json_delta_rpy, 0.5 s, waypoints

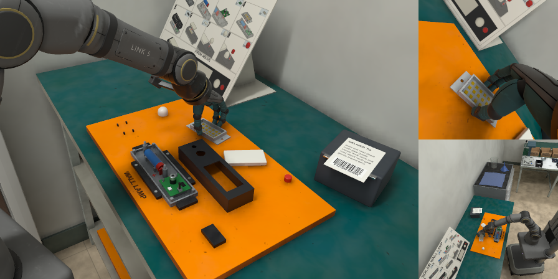R 585 -63 32, 0 0 -100, 99 -12 0, 42, tips 13 12 105, 18 66 106, 3 66 105. Camera 11 -481 499, 66 48 -58, 60 -80 3

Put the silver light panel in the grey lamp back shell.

{"arm": {"position": {"x": -21.8, "y": 0.9, "z": 38.1}, "rotation": {"roll": 0.0, "pitch": 0.0, "yaw": -2.1}, "grip": 0.31, "thumb": {"thumb_x": 0.8, "thumb_y": 14.6, "thumb_z": -2.0}, "index": {"index_x": -1.1, "index_y": -9.1, "index_z": -1.0}, "middle": {"middle_x": 0.0, "middle_y": -5.2, "middle_z": -1.1}}}
